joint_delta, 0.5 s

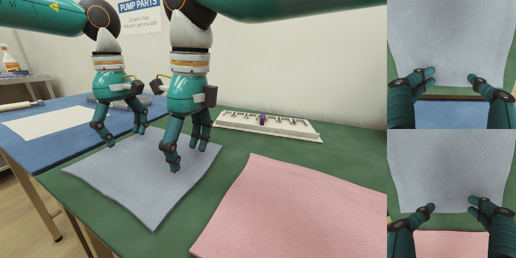R joints 94 8 -74 69 82 -85 87, 426 146 44, 1 4 -100, 99 -13 0, 62, tips 0 -40 145, 12 39 146, -12 39 146. L joints 65 75 -60 102 -92 81 -148, 448 325 39, -2 -4 -100, -99 16 1, 61, tips 0 40 145, 12 -39 146, -12 -39 146. Torso joints 479. Base. Head 23 25. Camera 193 35 216, 84 35 -42, 39 -92 0

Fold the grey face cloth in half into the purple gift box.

R475486484480479523488499t500501500i500500500m500500500 L476483489488474471499501t500501500i500500500m500500500 E501500
